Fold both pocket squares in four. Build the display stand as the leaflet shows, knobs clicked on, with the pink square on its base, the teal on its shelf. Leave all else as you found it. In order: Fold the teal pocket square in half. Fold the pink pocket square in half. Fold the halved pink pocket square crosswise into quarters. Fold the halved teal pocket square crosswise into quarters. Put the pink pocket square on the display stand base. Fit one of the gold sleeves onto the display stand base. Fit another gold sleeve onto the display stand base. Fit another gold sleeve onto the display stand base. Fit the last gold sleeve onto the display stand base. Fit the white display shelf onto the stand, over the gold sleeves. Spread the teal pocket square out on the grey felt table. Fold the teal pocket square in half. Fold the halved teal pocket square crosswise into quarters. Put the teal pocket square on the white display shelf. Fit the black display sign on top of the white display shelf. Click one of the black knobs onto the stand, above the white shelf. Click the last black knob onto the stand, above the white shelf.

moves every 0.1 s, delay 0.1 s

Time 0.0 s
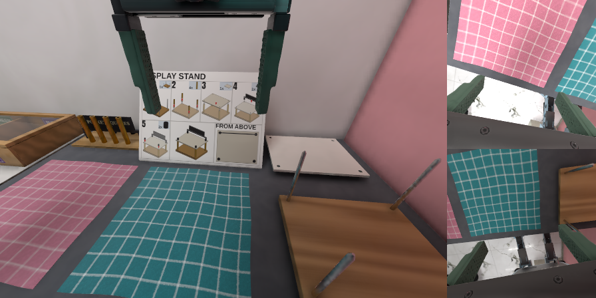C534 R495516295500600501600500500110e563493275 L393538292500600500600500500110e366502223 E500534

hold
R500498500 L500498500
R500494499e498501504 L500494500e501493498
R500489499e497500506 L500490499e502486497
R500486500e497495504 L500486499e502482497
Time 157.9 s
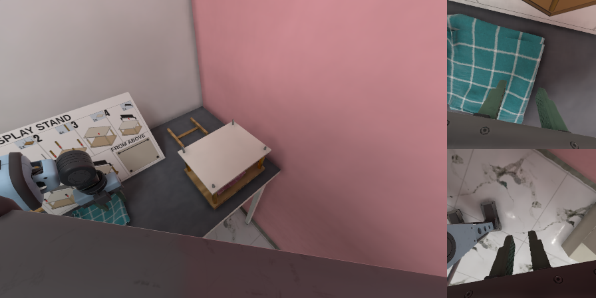C550 R578724219500600500599500486022e619604219 L404642305496600496579506561046e357558255 E508550

L500511500
hold
hold
hold
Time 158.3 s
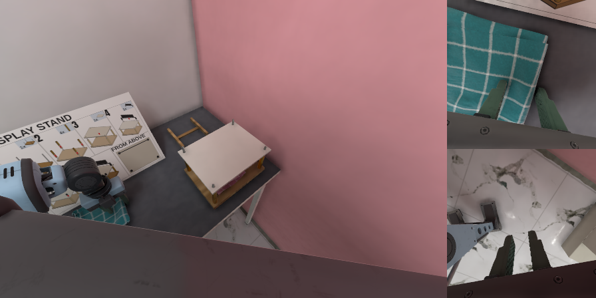C550 R578724219500600500599500486022e619604219 L404646305496600497579505561046e358560255 E508550

L500504499499500500494
L499503499
L496502497499500501492
L495502496
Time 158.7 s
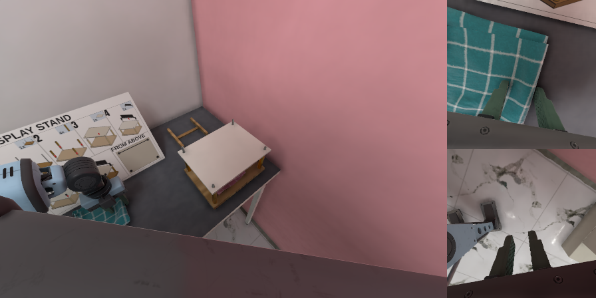C550 R578724219500600500599500486022e619604219 L404646305496600497579505561040e358560255 E508550

L496502496500500500490
L496503496499500500490
L497503498499500500495
L496502497
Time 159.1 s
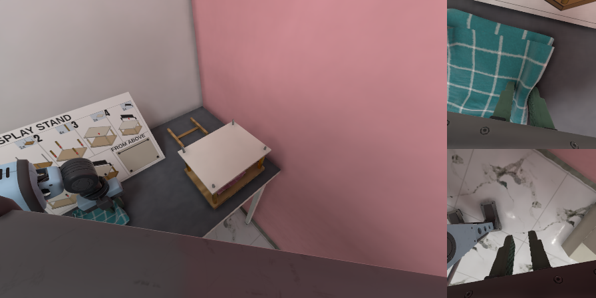C550 R578724219500600500599500486022e619604219 L403646304496600497579505561023e357559254 E508550

L496503497500500500491
L495503496
L496502497500500500497
L496502496
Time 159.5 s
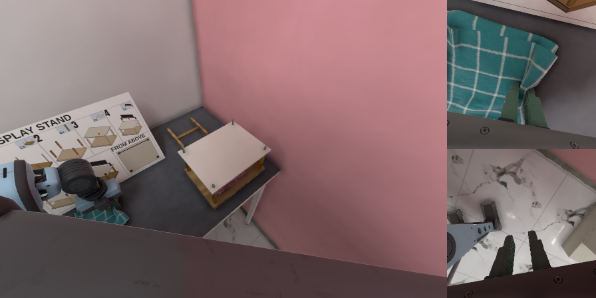C550 R578724219500600500599500486022e619604219 L402646303496600497579505561010e357557254 E508550

L496503496500500500495
L496503496500500500495
L495502496
hold
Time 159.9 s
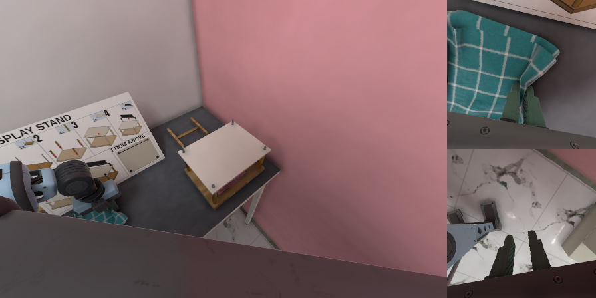C550 R578724219500600500599500486022e619604219 L400646302496600498579505561008e356555253 E508550

L498503498
hold
hold
hold
L499488499
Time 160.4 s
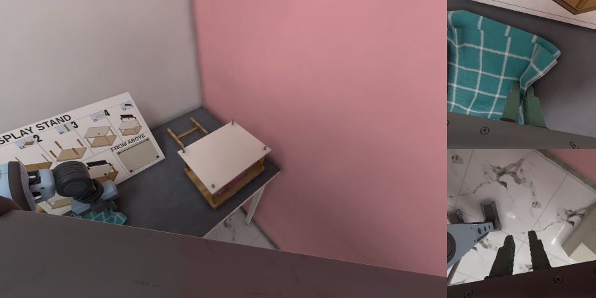C550 R578724219500600500599500486022e619604219 L400646302496600497579505561008e356555252 E508550

L498474498
L499460500
L500452500
L502448500
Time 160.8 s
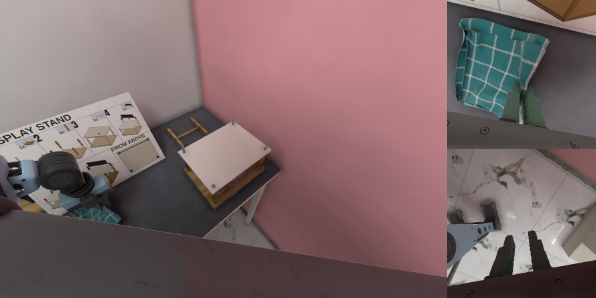C550 R578724219500600500599500486022e619604219 L400633301496600497579505561007e355548251 E508550

L504448501
L510450502
L516452503
L525456505
